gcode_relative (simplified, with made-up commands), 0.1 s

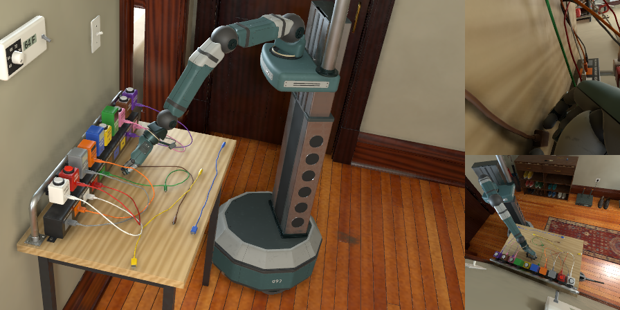R 708 350 0, 58 -22 -79, 36 93 1, 17, tips 17 25 106, 17 70 108, 7 43 74. Base. Camera 752 2053 1216, -21 -81 -55, -98 18 11

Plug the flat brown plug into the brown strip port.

G91 G1 X0.4 Y0.1 Z0.5 A-0.5 B-1.2 C0.5 S17.9
